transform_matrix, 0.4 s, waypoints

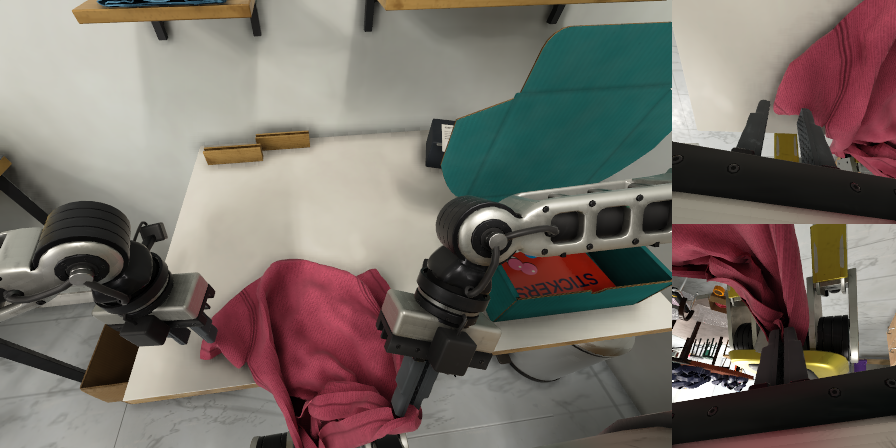R 159 -97 870, -54 35 -77, -21 -94 -28, 3. L 286 169 831, -6 -11 -99, -12 -99 11, 31. Base. Head -8 50. Camera 116 -11 1248, 64 -9 -77, -14 -99 0
right matrix: 0.817 -0.210 -0.537 0.159 -0.012 -0.937 0.348 -0.097 -0.577 -0.278 -0.768 0.870; gripper: 0.003
left matrix: 0.991 -0.119 -0.062 0.286 -0.125 -0.986 -0.105 0.169 -0.048 0.112 -0.993 0.831; gripper: 0.031
base: 0.000 0.000 0.000
head: -0.139 0.874

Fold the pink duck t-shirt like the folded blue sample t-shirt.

right matrix: 0.817 -0.211 -0.537 0.159 -0.013 -0.937 0.349 -0.097 -0.577 -0.278 -0.768 0.870; gripper: 0.000
left matrix: 0.987 -0.150 -0.064 0.277 -0.156 -0.983 -0.098 0.166 -0.049 0.107 -0.993 0.811
head: -0.135 0.872
